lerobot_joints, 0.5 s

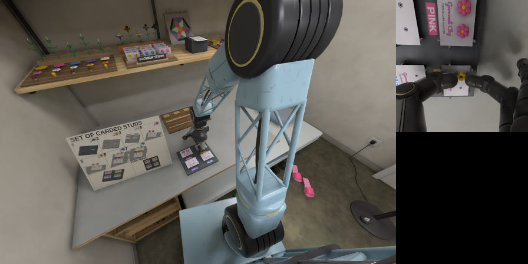R joints -6 16 2 132 -1 29 -5, 535 70 813, 6 1 -100, 97 25 6, 11, tips 0 -19 158, 30 104 172, 0 15 160, -30 104 172. Torso joints 344. Base. Camera 18 186 1496, 67 -15 -72, -22 -98 0
{"j1.pos": -6.3, "j2.pos": 15.6, "j3.pos": 2.2, "j4.pos": 131.5, "j5.pos": -0.9, "j6.pos": 29.2, "j7.pos": -5.3, "grip.pos": 7, "thumb_x.pos": 0.0, "thumb_y.pos": -19.4, "thumb_z.pos": 158.2, "index_x.pos": 30.3, "index_y.pos": 104.0, "index_z.pos": 171.8, "middle_x.pos": 0.0, "middle_y.pos": 15.2, "middle_z.pos": 160.1, "ring_x.pos": -30.3, "ring_y.pos": 104.3, "ring_z.pos": 171.8, "t1.pos": 344.1, "forward.pos": 0.0, "left.pos": 0.0, "turn_left.pos": 0.0}

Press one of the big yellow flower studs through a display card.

{"j1.pos": -6.3, "j2.pos": 16.5, "j3.pos": 2.2, "j4.pos": 131.9, "j5.pos": -1.0, "j6.pos": 28.0, "j7.pos": -5.2, "grip.pos": 0, "thumb_x.pos": 0.0, "thumb_y.pos": -15.3, "thumb_z.pos": 156.7, "index_x.pos": 30.3, "index_y.pos": 94.8, "index_z.pos": 176.0, "middle_x.pos": 0.0, "middle_y.pos": 8.5, "middle_z.pos": 157.2, "ring_x.pos": -30.3, "ring_y.pos": 94.7, "ring_z.pos": 176.1, "t1.pos": 343.7, "forward.pos": 0.1, "left.pos": 0.0, "turn_left.pos": 0.0}
